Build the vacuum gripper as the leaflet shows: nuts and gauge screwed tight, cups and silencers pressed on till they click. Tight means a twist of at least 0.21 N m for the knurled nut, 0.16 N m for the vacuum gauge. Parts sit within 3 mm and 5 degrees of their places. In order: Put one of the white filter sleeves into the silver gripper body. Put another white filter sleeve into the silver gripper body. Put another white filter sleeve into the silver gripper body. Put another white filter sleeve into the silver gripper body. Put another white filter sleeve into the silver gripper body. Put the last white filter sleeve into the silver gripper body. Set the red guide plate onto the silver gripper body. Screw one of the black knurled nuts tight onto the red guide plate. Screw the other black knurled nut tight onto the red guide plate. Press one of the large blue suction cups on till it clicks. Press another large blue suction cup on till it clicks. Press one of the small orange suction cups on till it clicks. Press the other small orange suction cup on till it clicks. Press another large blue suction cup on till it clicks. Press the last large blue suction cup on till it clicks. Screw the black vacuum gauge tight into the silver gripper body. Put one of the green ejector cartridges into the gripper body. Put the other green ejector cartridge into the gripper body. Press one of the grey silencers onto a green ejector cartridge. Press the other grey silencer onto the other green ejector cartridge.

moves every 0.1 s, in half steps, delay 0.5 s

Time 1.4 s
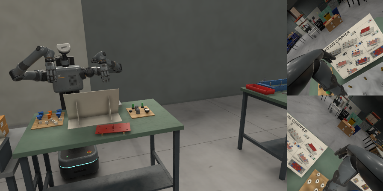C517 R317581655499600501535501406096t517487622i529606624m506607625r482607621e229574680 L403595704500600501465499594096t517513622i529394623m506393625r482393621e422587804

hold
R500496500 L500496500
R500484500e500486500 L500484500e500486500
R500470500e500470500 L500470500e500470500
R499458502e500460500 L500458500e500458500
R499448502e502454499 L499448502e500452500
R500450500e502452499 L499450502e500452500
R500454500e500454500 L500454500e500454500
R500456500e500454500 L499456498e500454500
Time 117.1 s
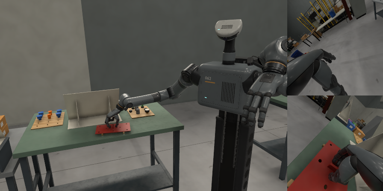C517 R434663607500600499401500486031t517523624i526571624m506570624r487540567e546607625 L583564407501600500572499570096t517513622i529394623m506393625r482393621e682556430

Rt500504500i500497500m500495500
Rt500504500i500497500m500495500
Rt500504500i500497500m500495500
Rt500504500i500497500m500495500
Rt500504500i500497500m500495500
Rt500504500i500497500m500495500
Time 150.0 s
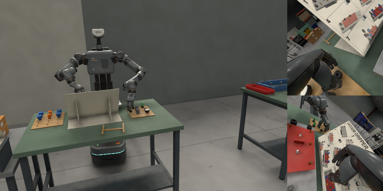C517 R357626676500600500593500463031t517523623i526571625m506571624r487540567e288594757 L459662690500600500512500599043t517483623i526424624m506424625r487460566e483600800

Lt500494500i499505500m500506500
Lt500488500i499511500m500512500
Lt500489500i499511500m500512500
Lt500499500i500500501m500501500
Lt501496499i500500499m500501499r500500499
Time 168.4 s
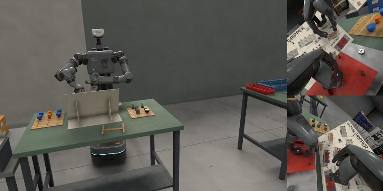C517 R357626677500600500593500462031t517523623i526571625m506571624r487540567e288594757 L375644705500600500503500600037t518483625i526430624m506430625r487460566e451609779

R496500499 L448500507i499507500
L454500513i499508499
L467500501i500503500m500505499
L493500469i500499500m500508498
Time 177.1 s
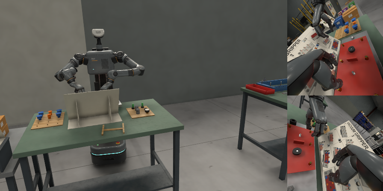C517 R358626676500600500593500463031t517523623i526571625m506571624r487540567e288594757 L405636705500600500566500575043t517483624i526423624m506424624r487460566e481592788

L605522490502494499500
L605520490500494500500
L605520490499494498500
L606522492499494498500
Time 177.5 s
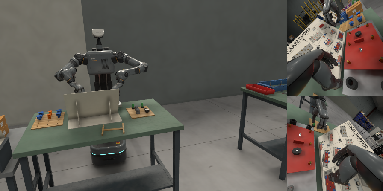C517 R357626676500600500593500463031t517523623i526571625m506571624r487540567e288594757 L432639703500600500562501578043t517483624i526423624m506424624r487459566e491586800

L606522492500494500500
L605520490500494500500
L600520492
L590520493500496500500
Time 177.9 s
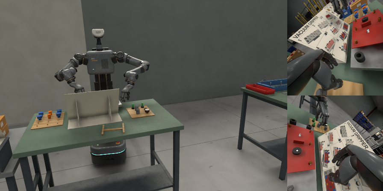C517 R357626676500600500593500463031t517523623i526571625m506571624r487540567e288594757 L452643701500600500559500581043t517483624i526423624m506424624r487459566e494583804

L573524493499494498500
L557530496
L537534498
L518532497500498500500
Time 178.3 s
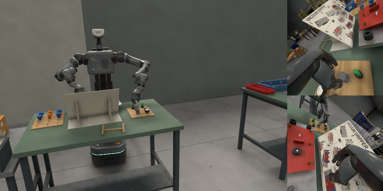C517 R357626676500600500593500463031t517523623i526571625m506571624r487540567e288594757 L478648700500600500556500583043t517483624i526423624m506424624r487459566e494583805

L508520498
L504506499
L500500500
Le502492499
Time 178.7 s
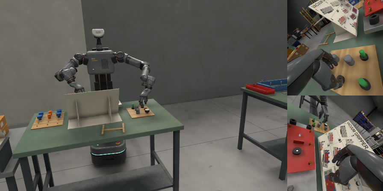C517 R357626676500600500593500463031t517523623i526571625m506571624r487540567e288594757 L490654699500600500554500584043t517483624i526423624m506424624r487459566e493585804

hold
hold
L502516501
L504528501
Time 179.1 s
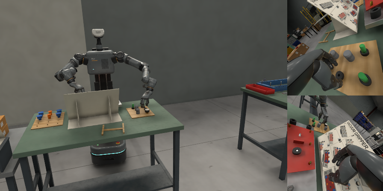C517 R357626676500600500593500463031t517523623i526571625m506571624r487540567e288594757 L492657698500600500553500585043t517483624i526423624m506424624r487459566e491587802

L504532501
L502526499
L501514502
hold
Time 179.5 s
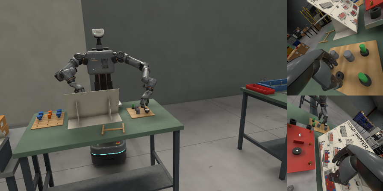C517 R357626676500600500593500463031t517523623i526571625m506571624r487540567e288594757 L492658698500600500553500585043t517483624i526423624m506424624r487459566e492586802

hold
L500500500
Lt500497500i500502500m500502500
Lt500491500i499508500m500508500
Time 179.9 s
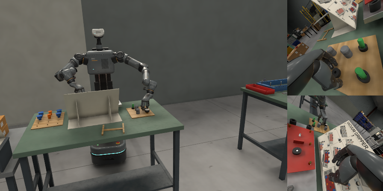C517 R357626676500600500593500463031t517523623i526571625m506571624r487540567e288594757 L492664699500600500553500585043t517483624i526423624m506424624r487459566e490589800

Lt500488500i499511500m500511500
Lt500489500i499511500m500511500
Lt500497499i500501500m500501500
Lt500494498i500501499m500502499r500500498
Lt501489497i500502499m500504498r500500497
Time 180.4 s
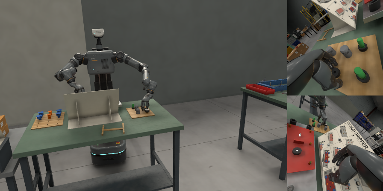C517 R357626676500600500593500463031t517523623i526571625m506571624r487540567e288594757 L492664699500600500553500585041t517482624i526424624m506425624r487459566e490589800

Lt501489497i500505499m500506498
Li500505499m500507498r500500497
Lt501490498i500506499r500500497
Lm500507498
